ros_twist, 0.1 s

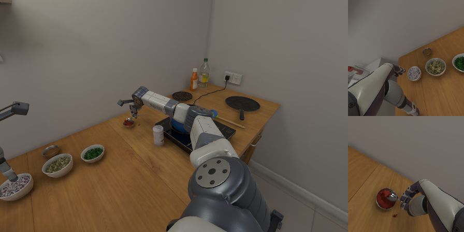R 643 -627 862, 9 -5 -99, 85 -51 10, 2, tips 15 39 125, 24 55 125, 6 55 125, -11 43 57, -22 41 52. L 619 -83 1012, 0 0 -100, -100 0 0, 96, tips 15 12 123, 21 -106 124, 4 -106 125, -13 -107 122, -28 -104 102. Base. Head -63 33. Camera 91 -79 1343, 38 -75 -55, -89 -46 0

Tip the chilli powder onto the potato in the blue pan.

right_twist: {linear: {x: -0.047, y: -0.017, z: 0.105}, angular: {x: 0.10, y: 0.00, z: 0.00}}
right_gripper: {position: 0.000}
right_thumb: {thumb_x: 0.000, thumb_y: 0.000, thumb_z: 0.000}
right_index: {index_x: 0.000, index_y: 0.000, index_z: 0.000}
right_middle: {middle_x: 0.000, middle_y: 0.000, middle_z: 0.000}
right_ring: {ring_x: 0.000, ring_y: 0.000, ring_z: 0.000}
right_little: {little_x: 0.000, little_y: 0.000, little_z: 0.000}
left_twist: {linear: {x: 0.000, y: 0.000, z: 0.000}, angular: {x: 0.00, y: 0.00, z: 0.00}}
left_gripper: {position: 0.096}
left_thumb: {thumb_x: 0.000, thumb_y: 0.000, thumb_z: 0.000}
left_index: {index_x: 0.000, index_y: 0.000, index_z: 0.000}
left_middle: {middle_x: 0.000, middle_y: 0.000, middle_z: 0.000}
left_ring: {ring_x: 0.000, ring_y: 0.000, ring_z: 0.000}
left_little: {little_x: 0.000, little_y: 0.000, little_z: 0.000}
cmd_vel: {linear: {x: 0.000, y: 0.000}, angular: {z: 0.00}}
head: {pan: 0.00, tilt: 0.00}
